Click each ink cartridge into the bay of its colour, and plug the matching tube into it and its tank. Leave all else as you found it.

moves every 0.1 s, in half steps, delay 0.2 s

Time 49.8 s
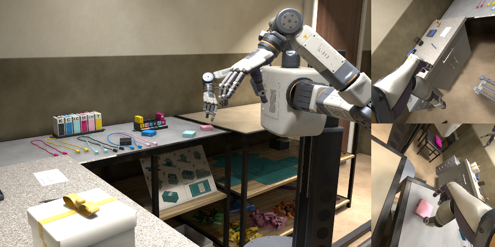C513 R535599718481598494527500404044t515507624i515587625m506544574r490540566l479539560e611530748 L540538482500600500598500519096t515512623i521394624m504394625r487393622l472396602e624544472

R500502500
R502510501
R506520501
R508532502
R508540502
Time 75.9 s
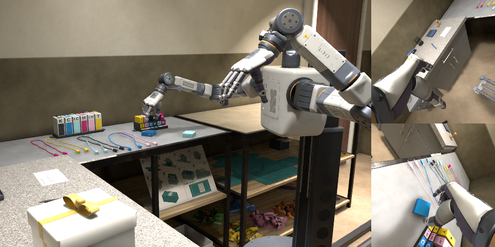C513 R457596687483598509452500412044t515506625i515587625m507543574r490540566l479539560e547570734 L540538482500600500598500519096t515512623i521394624m504394625r487393622l472396602e624543472

R499510502500492500500
hold
hold
hold
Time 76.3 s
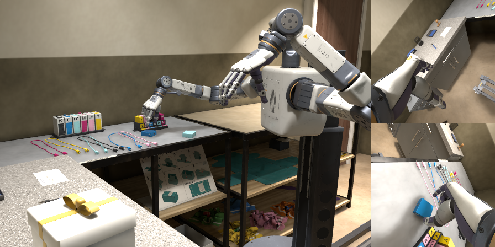C513 R457599687482598508460500408044t515506625i515587625m507543574r490540566l479539560e546571733 L540538482500600500598500519096t515512623i521394624m504394625r487393622l472396602e624543472

R503510499
R505520498
R508532498
R508540498
R504542498
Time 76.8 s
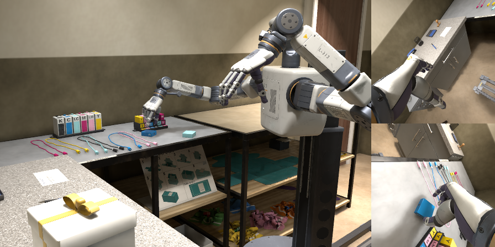C513 R458601687482598508460500408044t515506625i515587625m507543574r490540566l479539560e547572734 L540538482500600500598500519096t515512623i521394624m504394625r487393622l472396602e624543472

R500538500
R497530501
R497520501
R497510501
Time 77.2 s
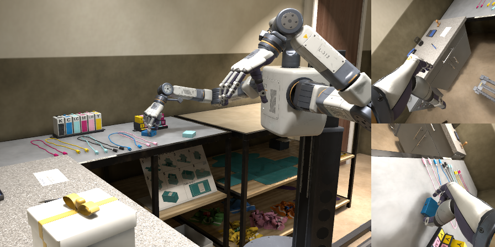C513 R459611687482598508460500408044t515506625i515587625m507543574r490540566l479539560e549575734 L540538482500600500598500519096t515512623i521394624m504394625r487393622l472396602e624543472

hold
hold
hold
Rt500504500i500494500
